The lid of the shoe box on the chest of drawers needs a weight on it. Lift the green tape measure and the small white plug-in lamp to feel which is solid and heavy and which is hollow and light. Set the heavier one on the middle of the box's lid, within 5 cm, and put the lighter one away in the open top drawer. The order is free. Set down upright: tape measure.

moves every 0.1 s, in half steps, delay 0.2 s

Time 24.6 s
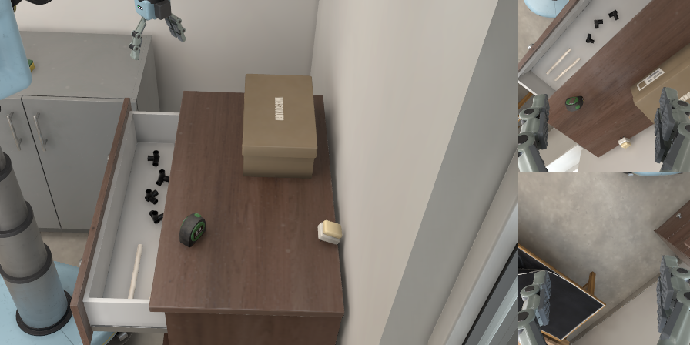C546 R326772409500600500572500569104e294642420 L446713555499600501573500569104e433651633

hold
L498500499499500502500
L490506491495498505500
L478514475488492513500
L464520459481486524500
L452524441474480534500
L438522424467474545500
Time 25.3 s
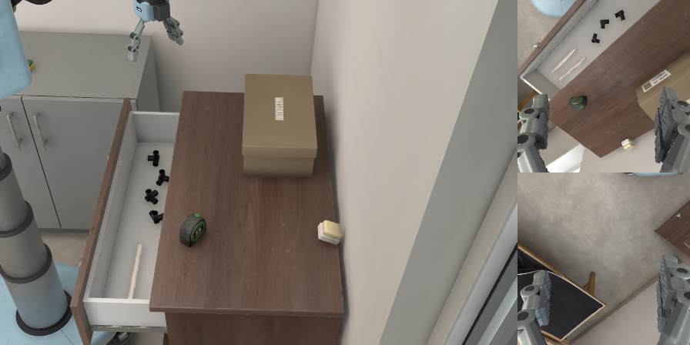C546 R326772409500600500572500569104e294643420 L444714553495600496571506570104e434654633

L427514413463468556500
L420500402460460568500
L421482397461452580500
L429460392463446593500e515636500
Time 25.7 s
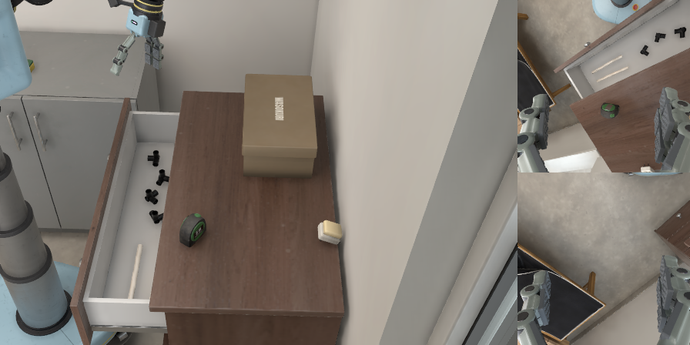C546 R326772409500600500572500569104e294643420 L434719541473593477555535576104e438663633

L449442394468440605500e504630495
L474430401475438618500
L506426412480438629500
L541434429486440637500
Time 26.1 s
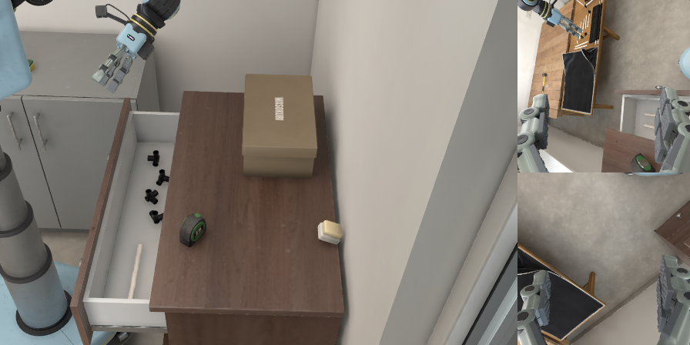C546 R326772409500600500572500569104e294642420 L419714520442557442495569572104e441688632

L574454444490444645500
L598482461493450648500
L611516475495456650500
L612552488497462649500
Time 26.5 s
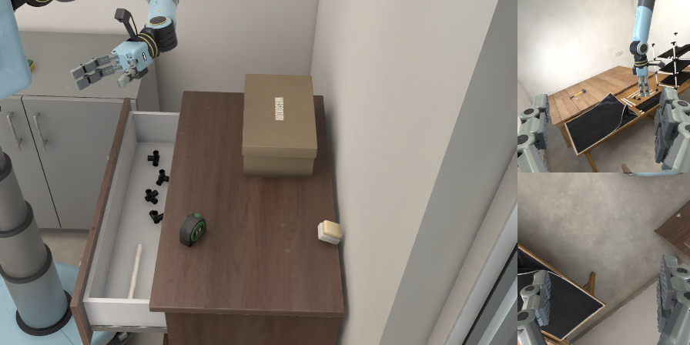C546 R326772409500600500572500569104e294642420 L424699502456489411411519542104e435715631

L602584500498468645500
L583610509498472639500
L559628513498476630500
L535632514497480620500
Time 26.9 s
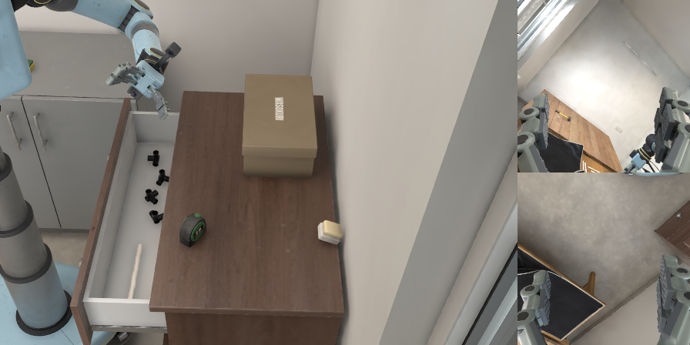C546 R326772409500600500572500569104e294642420 L446708499508468406433428519104e417740628

L513628512497484607500
L497616510497486593500
L485598508497490576500
L481576507498492560500
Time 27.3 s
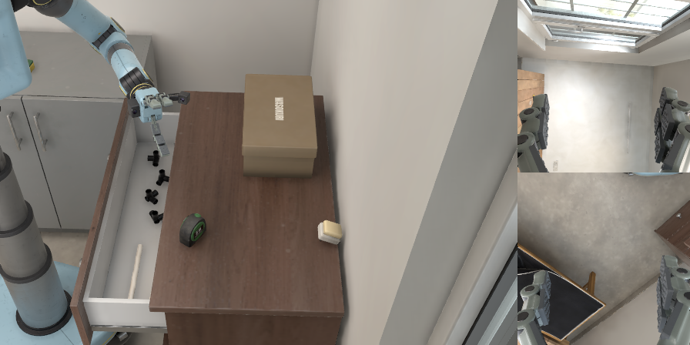C546 R326772409500600500572500569104e294642420 L455734501542489410510402516104e398753624

L482556505499494546500
L487534502501498527500
L494516500501500513500
hold
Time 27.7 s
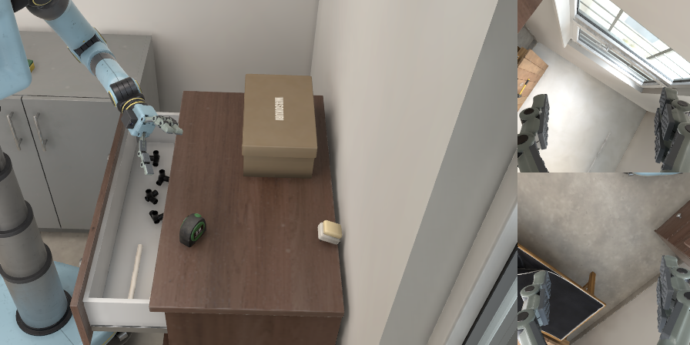C546 R326772409500600500572500569104e294642420 L451751503548509413551417520104e385757621

hold
hold
hold
hold
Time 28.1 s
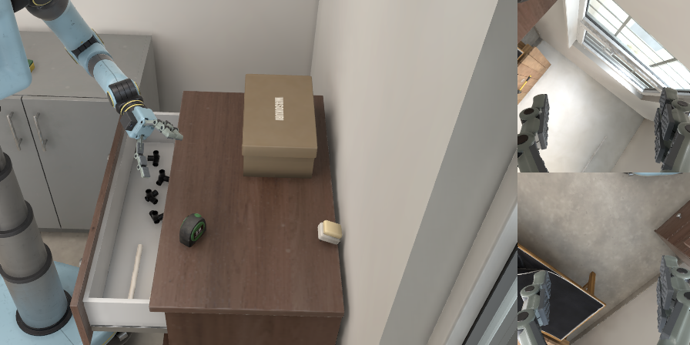C546 R326772409500600500572500569104e294642420 L451753503548511413556420520104e384758621

L509510498510504507500
L518522497518508516500
L524530494525512522500
L524534494527512522500
L524534494529512523500
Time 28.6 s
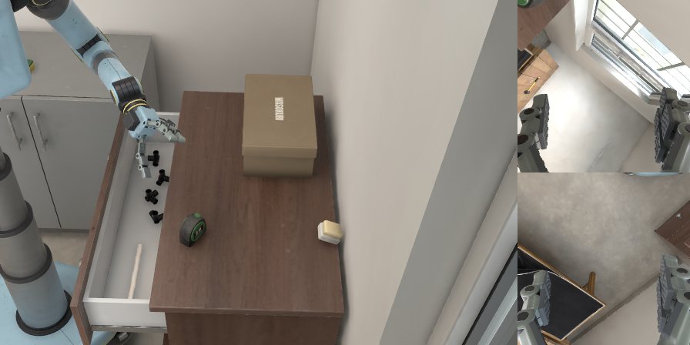C546 R326772409500600500572500569104e294643420 L452755502545519413560421513104e390756622

L523532494529512523500
L523532494528514525500
L524534494528514525500
L524532494527514522500
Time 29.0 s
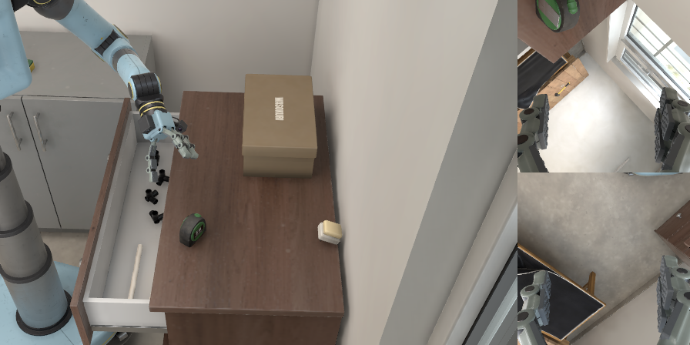C546 R326772409500600500572500569104e294642420 L457762501532543415573432493104e404754619

L522532496527512522500
L522530496529512523500
L522530496528512525500
L522530496528512525500
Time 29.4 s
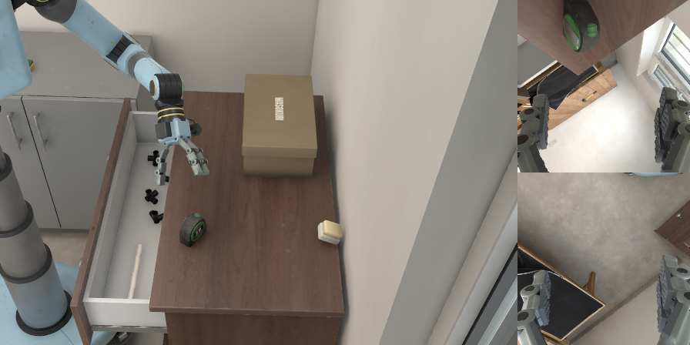C546 R326772409500600500572500569104e294642420 L462769500515563423581448473104e413754609

L524532496529512523464
L524530496529514523500
L522530496527514522500
L520526497526512520500
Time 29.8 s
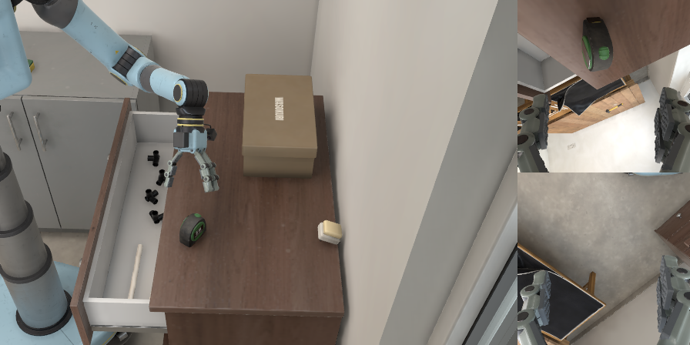C546 R326772409500600500572500569104e294642420 L467776499497578437585469457103e420755593

L517524499524510517500
L515518498521508514500
L511514499517506513500
L506508500
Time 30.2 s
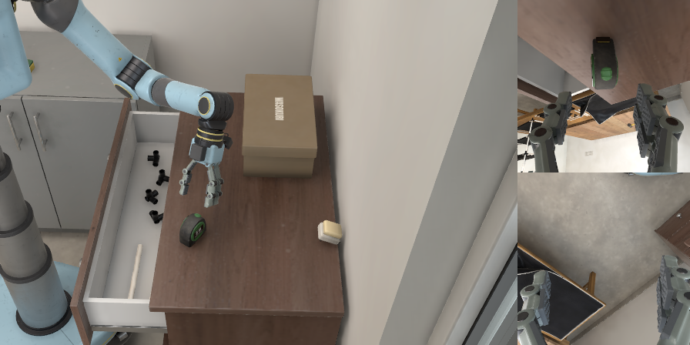C546 R326772409500600500572500569104e294642420 L472782498479586453583491446068e426752576

hold
hold
hold
L493520490
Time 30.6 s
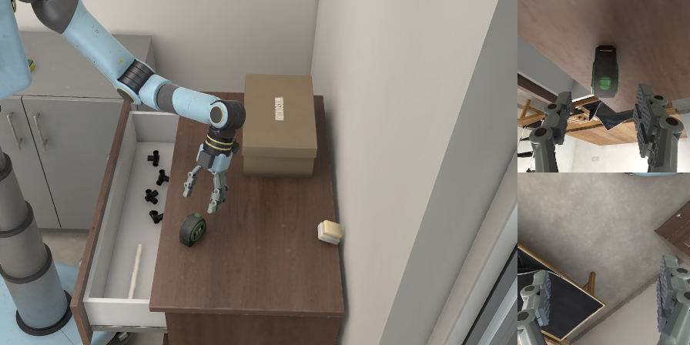C546 R326772409500600500572500569104e294642420 L473784497472588461582500443068e429749569

L485542479
L481556472
L481556472
L482552476
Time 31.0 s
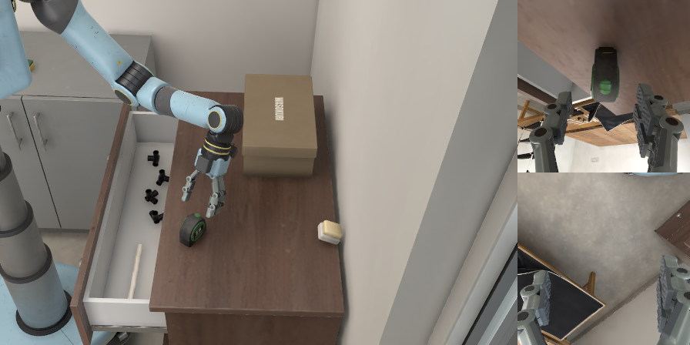C546 R326772409500600500572500569104e294642420 L472788495473588461582500443068e427751568

L485544481
L491532487
L492520491501500498460
L497510495501500498460
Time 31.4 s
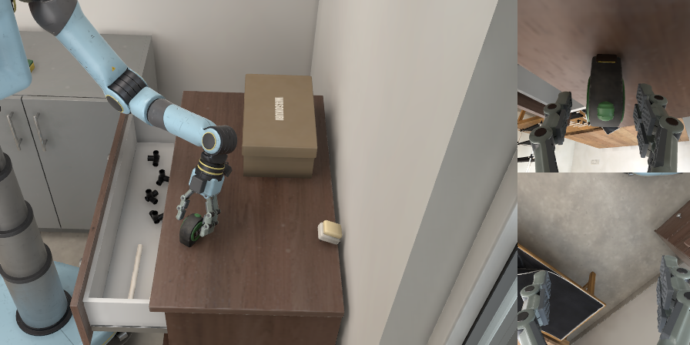C546 R326772409500600500572500569104e294642420 L468799490473588461582500443068e423753563

L499504498500500500460
L500500500500500500460
L498500501500500500460
hold
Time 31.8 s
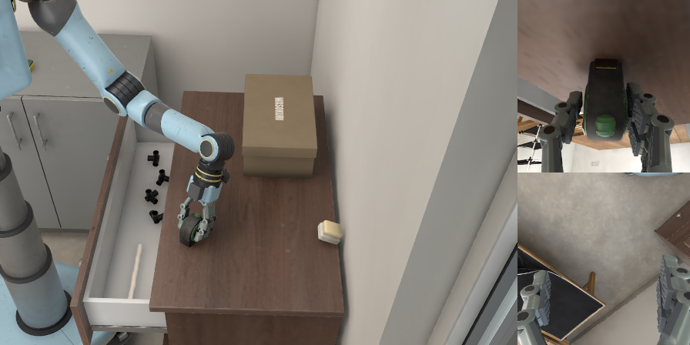C546 R326772409500600500572500569104e294642420 L468802489473588461582500443040e422753562

hold
hold
hold
L499484502
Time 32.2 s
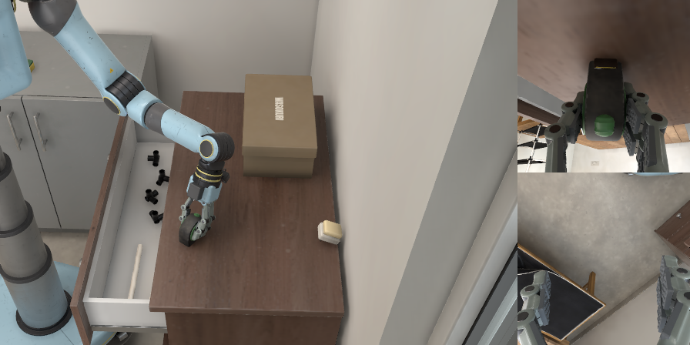C546 R326772409500600500572500569104e294642420 L467802489473588461582500443032e421753562

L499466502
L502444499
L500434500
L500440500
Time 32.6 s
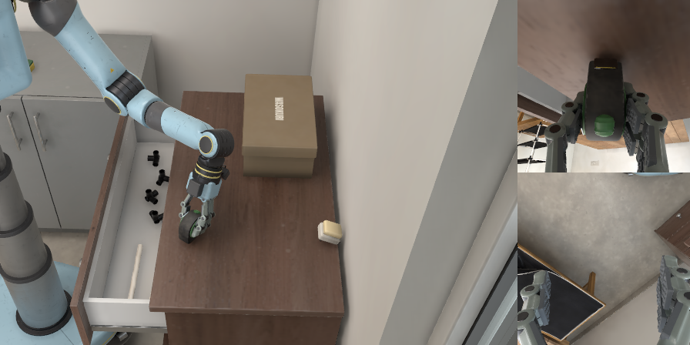C546 R326772409500600500572500569104e294643420 L467798489473588461582500443032e422753562

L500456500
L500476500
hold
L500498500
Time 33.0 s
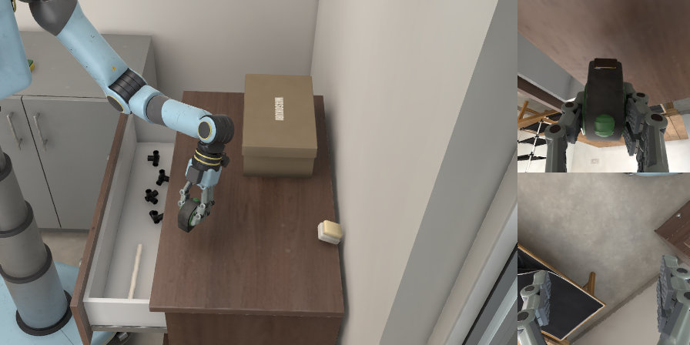C546 R326772409500600500572500569104e294642420 L467788489473588461582500443032e424752563

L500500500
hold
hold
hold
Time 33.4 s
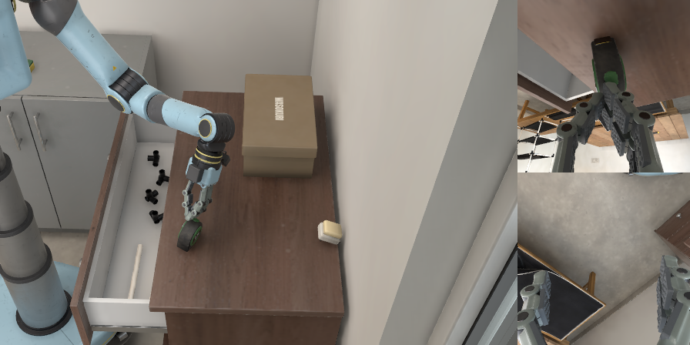C546 R326772409500600500572500569104e294642420 L468787489473588461582500443000e424752562

hold
L500498500500500500540
L500498500500500500540
L500498500500500500540
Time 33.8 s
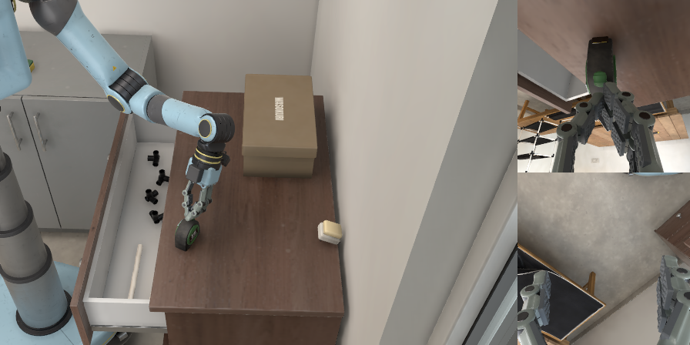C546 R326772409500600500572500569104e294642420 L467787489473588461582500443000e424752563

L499500502500500500540
L499500502500500500540
L499500502500500500530
hold
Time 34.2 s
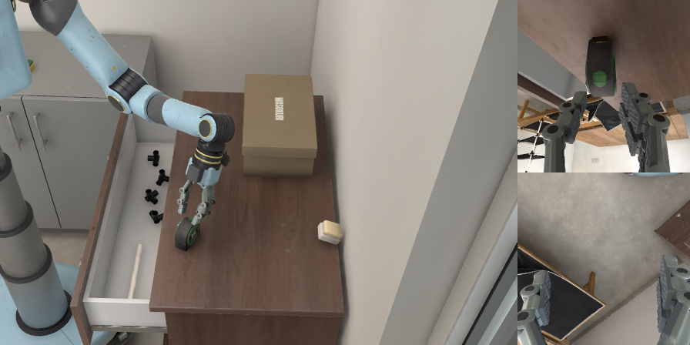C546 R326772409500600500572500569104e294642420 L468787489473588461582500443038e424752562

hold
L498504499500498500500
L492516498500490500500
L488532497500484500500
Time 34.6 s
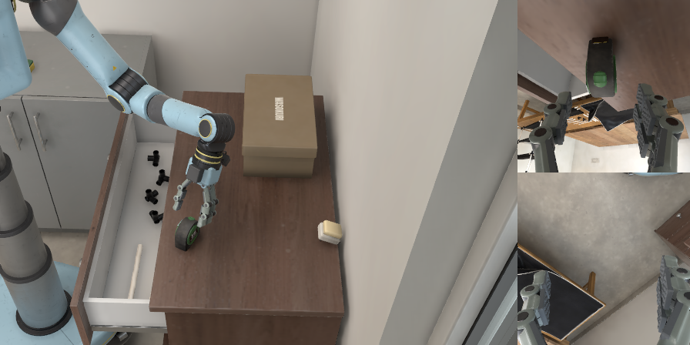C546 R326772409500600500572500569104e294642420 L468787489473588461582500443068e424752563

L487546494500484500500
L490550491500486500500
L493544490498490499500
L494536490
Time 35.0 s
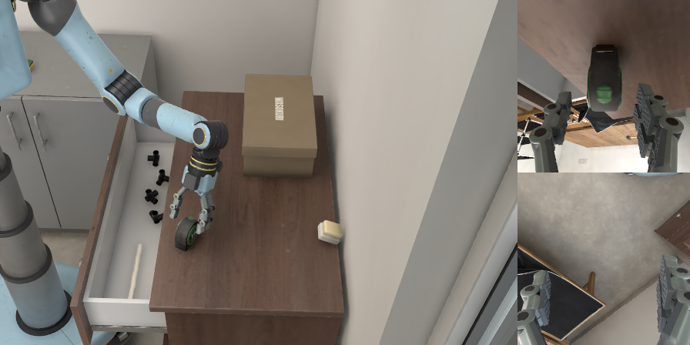C546 R326772409500600500572500569104e294642420 L465795488477588459587500451068e421754564

L496524493500498500500
L497516495500498500460
L499506498500498500460
L498504499500500500460
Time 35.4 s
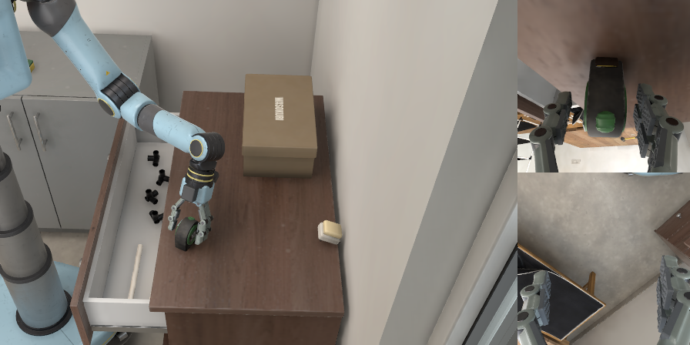C546 R326772409500600500572500569104e294642420 L465801486478588457589500454068e418756563

L500500500501500498460
L500500500501500498460
L500498500500500500466
hold
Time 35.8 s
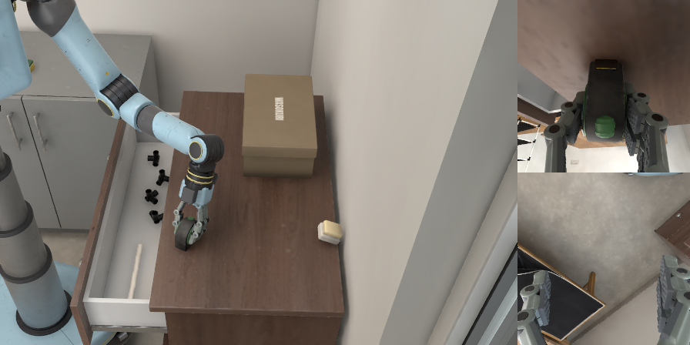C546 R326772409500600500572500569104e294642420 L464802486479588457589500455032e417756562

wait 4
L499498502
L499496502
hold
hold
L500482500
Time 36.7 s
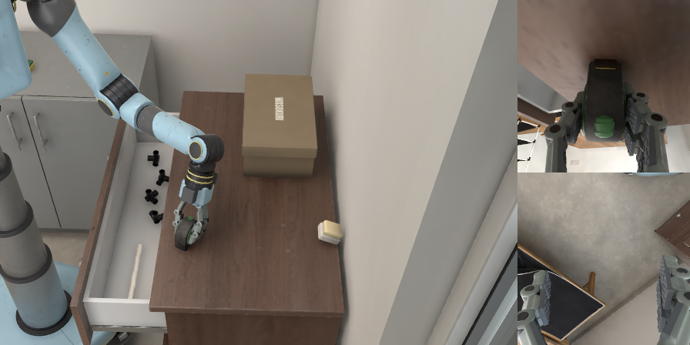C546 R326772409500600500572500569104e294642420 L464802486478588457589500455032e417756563

L500464500
L499444502
L499434502
L500440500
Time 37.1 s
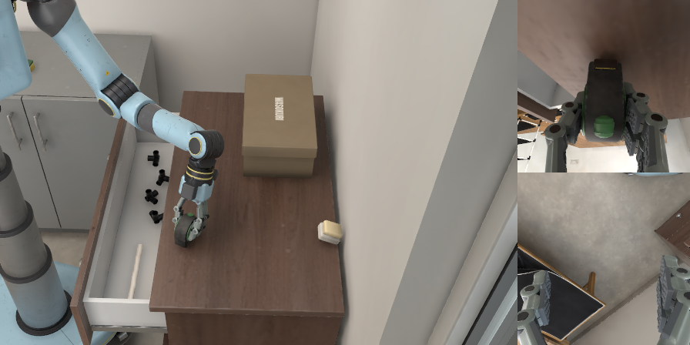C546 R326772409500600500572500569104e294642420 L464798486479588457589500455032e418756563

L500456500
L498478499
hold
hold
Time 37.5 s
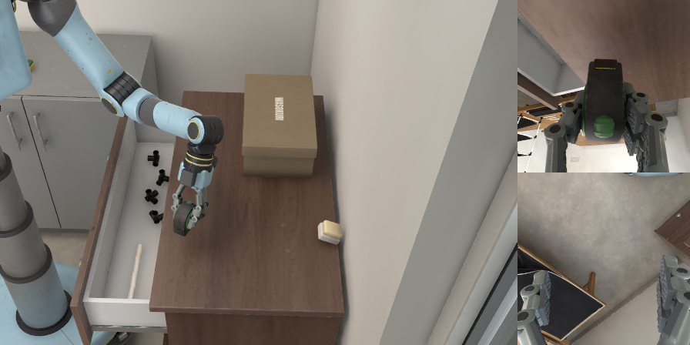C546 R326772409500600500572500569104e294642420 L465787486479588457589500455032e420755563

L499498502
L501494504
L510482517500498500500
L522466533500496500500
L536456556500494500500
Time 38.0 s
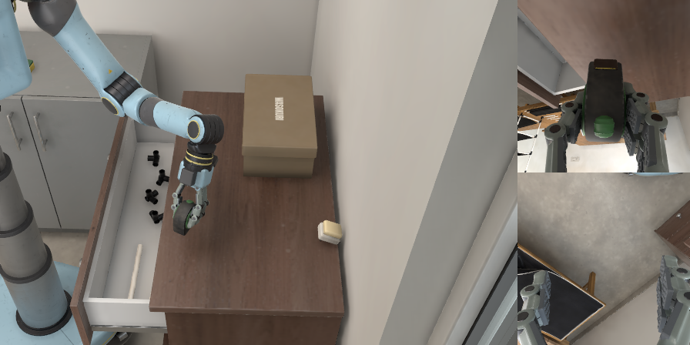C546 R326772409500600500572500569104e294642420 L465787486478588457589500455032e420754563

L548452574498494499500
L554452586500492500500
L556454589500492500500
L556456589500492500500
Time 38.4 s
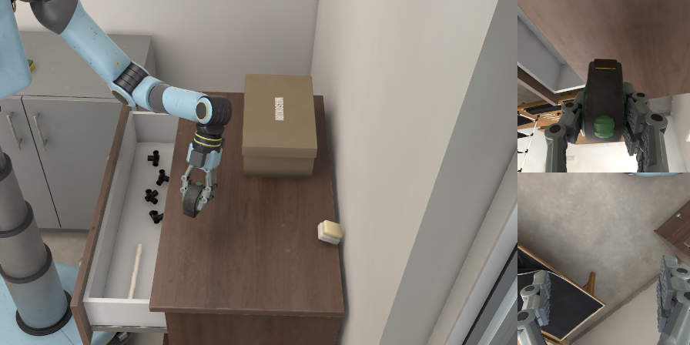C546 R326772409500600501572500569104e294643420 L470780494480588457591500458032e426751573

L558458589500492500500
L558460589500492500500
L557464591502492501500
L559470594502492501500
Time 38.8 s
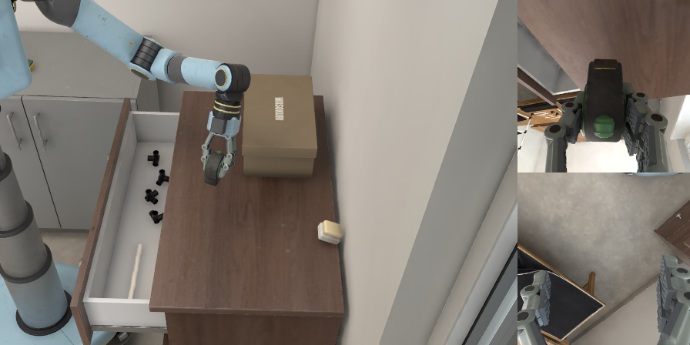C546 R326772409500600501572500569104e294643420 L483770514483588455593500464032e436743590

L558474596500492500500
L558478596500490500500
L558482597501490498500
L558488597501492498500
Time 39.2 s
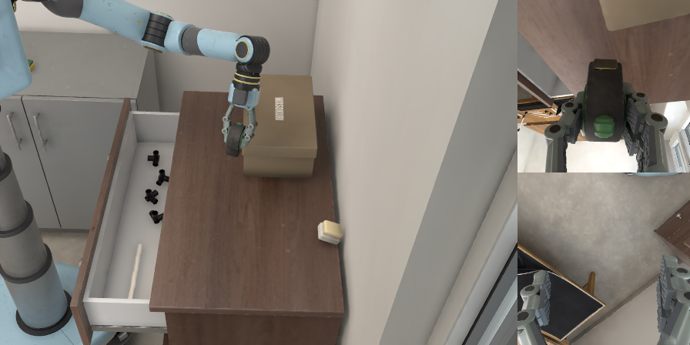C546 R326772409500600501572500569104e294643420 L496764533485588455595500469032e441731604

L556492597500492500500
L556496597500492500500
L556500597501492498500
L554506594502492499500
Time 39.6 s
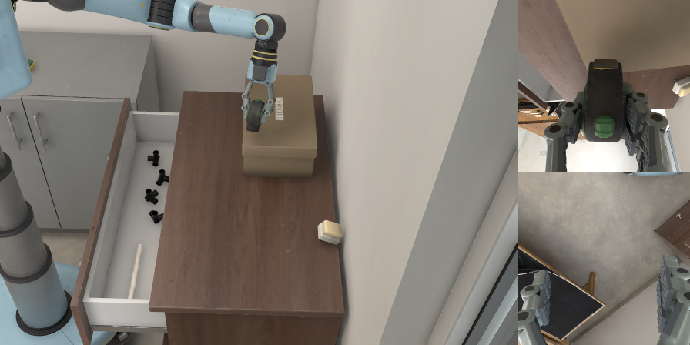C546 R326772409500600500572500569104e294643420 L506762551488588453597500474032e443721613

L551514590502492501500
L542528572502492501500
L531538551
L517540528502498499500
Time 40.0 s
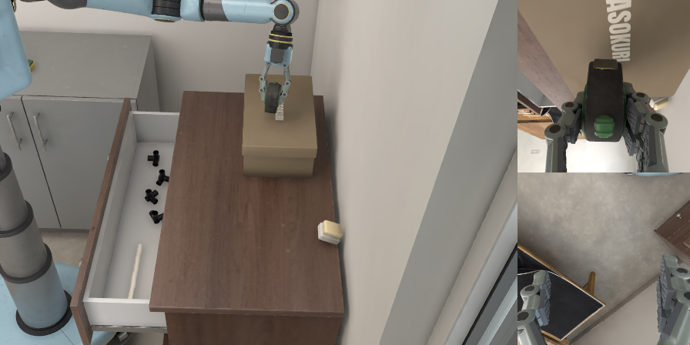C546 R326772409500600500572500569104e294643420 L520763573490587452598500480032e447716612

L505532512
L499520502
hold
hold
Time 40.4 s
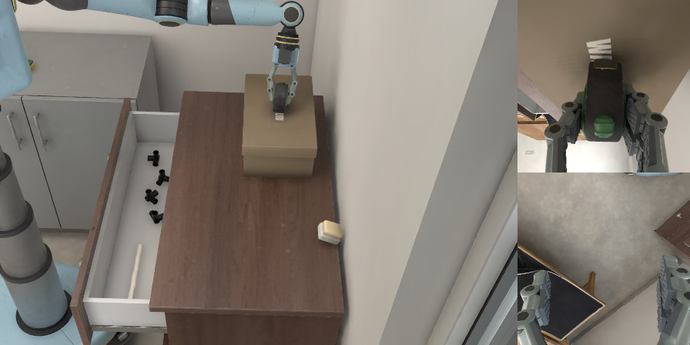C546 R326772409500600500572500569104e294642420 L524771580491587452598500483032e450715606

hold
L500500500
L500504500
L498506499
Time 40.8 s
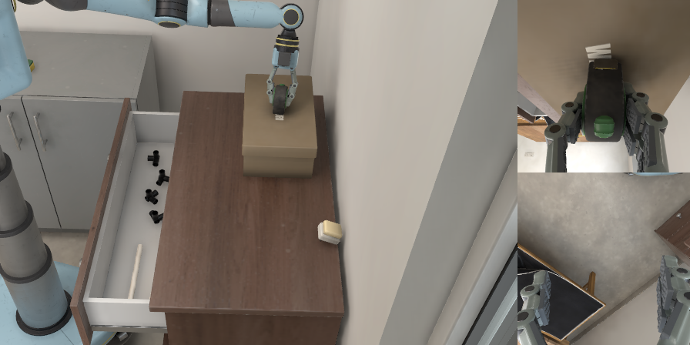C546 R326772409500600500572500569104e294642420 L524772580492588453598500483032e450715605

L498506499
L498498501
hold
L500498500
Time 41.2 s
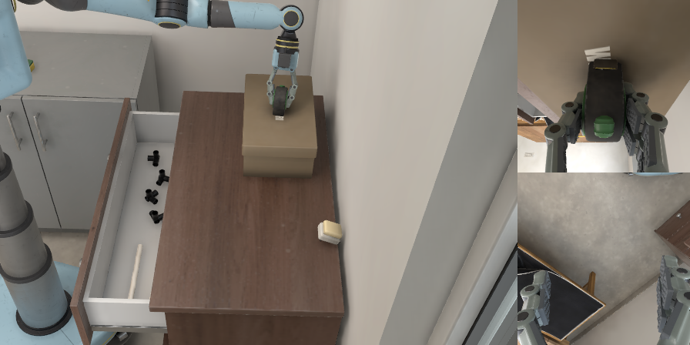C546 R326772409500600500572500569104e294642420 L524773580492588453598500483032e450715605

hold
hold
hold
L500498500500500500519
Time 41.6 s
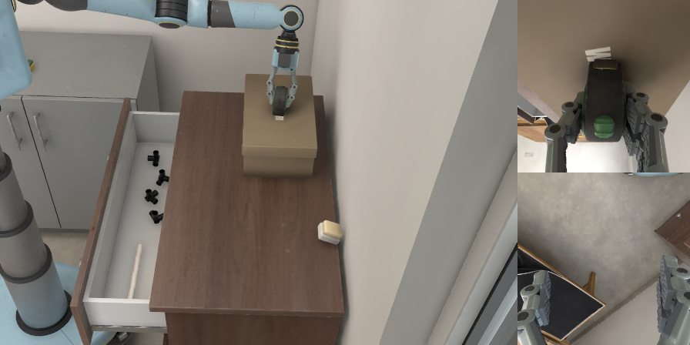C546 R326772409500600500572500569104e294643420 L524773580492588453599500483032e450715605

hold
hold
hold
hold
L499486504498498499500
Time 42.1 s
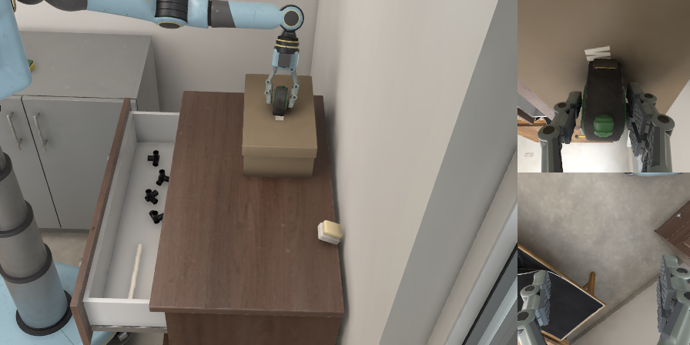C546 R326772409500600500572500569104e294642420 L524772580492588453599500483051e450715605

L500466508
L502440507500492500500
L504418493498484499500
L502410470496476499500
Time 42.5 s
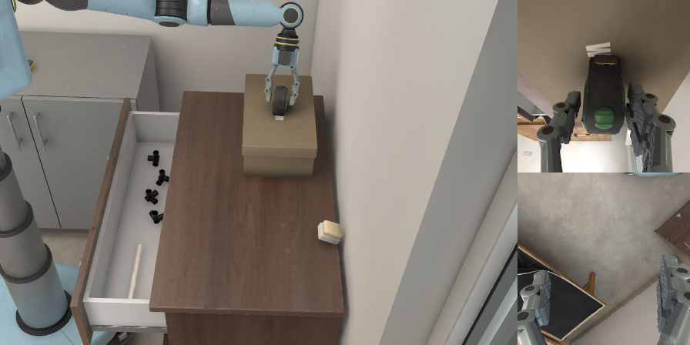C546 R326772409500600500572500569104e294643420 L525770581492587452599500484051e449715607

L503416447496470501500
L503426432494466500500
L505436424494464500500
L507446425494462500500
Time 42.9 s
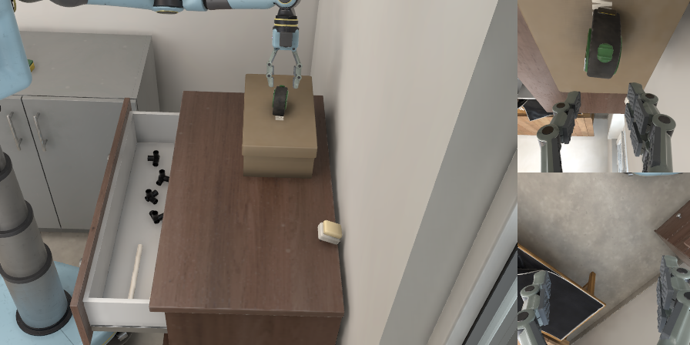C546 R326772409500600500572500569104e294642420 L525753575500587451600499499051e447711615

L509452424492462500500
L509458424492464498500
L512460422494464498500
L512464422494462498500
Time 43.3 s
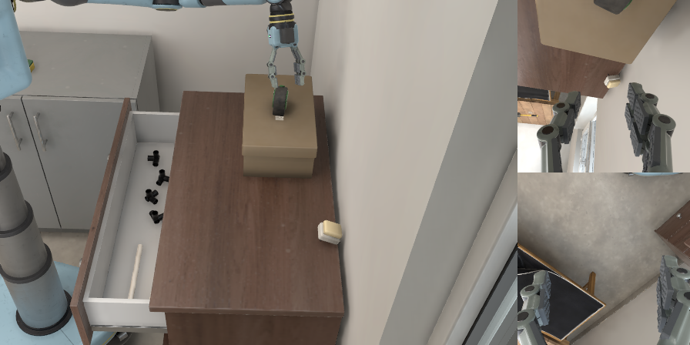C546 R326772409500600500572500569104e294642420 L526741560514585449597500526051e446711617

L512466422495462496500
L512468422495464496500
L514466423495464496500
L514466423497464497500
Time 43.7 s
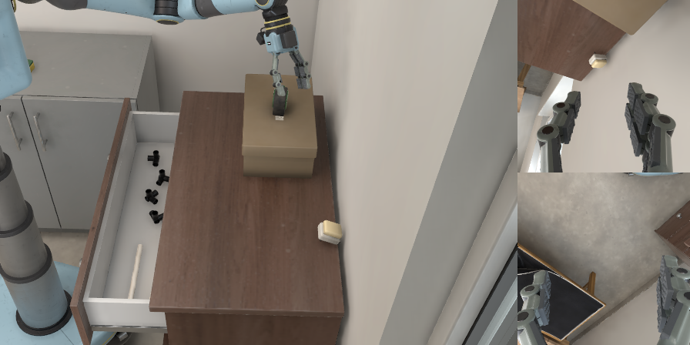C546 R326772409500600500572500569104e294642420 L529734544528583452586500551051e448716607

L514468423497462497500
L514468423497462495500
L513466425497462495500
L511466424497464495500
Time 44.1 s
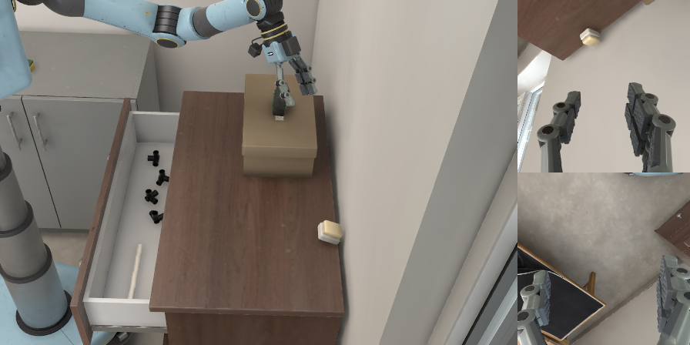C546 R326772409499600500572500569104e294642420 L532727528541581459570501571051e451721589

L513468425497464495500
L513472425497464495500
L513472425500464494523
L511476430500466494500
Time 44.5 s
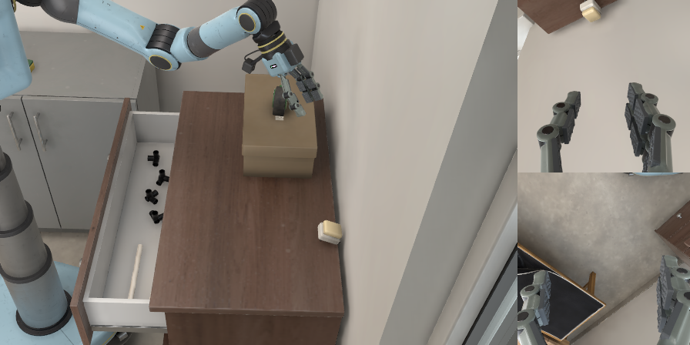C546 R326772409499600500572500569104e294642420 L534720512553579469549501587051e450721566

L509484438499470496500
L507498452501476496500
L505514466501482496500
L503518482501490498500
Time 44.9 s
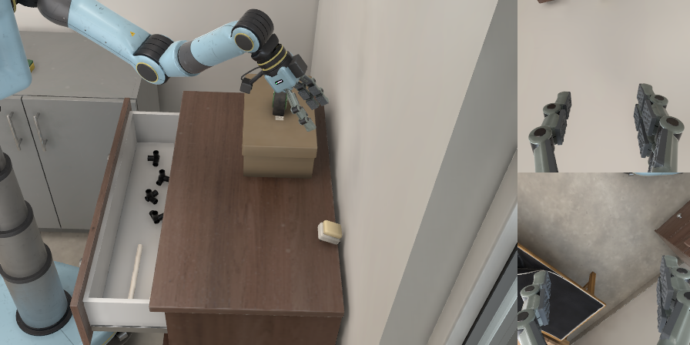C546 R326772409500600500572500569104e294642420 L537715497561577482527501596074e447715545

L502512494
hold
hold
hold
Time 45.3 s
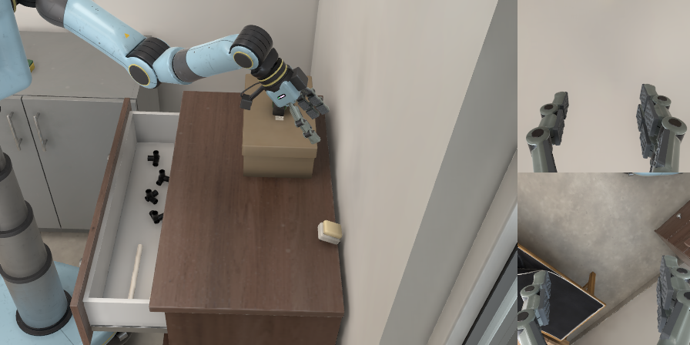C546 R326772409500600500572500569104e294642420 L538717492563577488518500598074e445712540

hold
hold
L499500502
hold
L499500502
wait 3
R500504500 L500504500
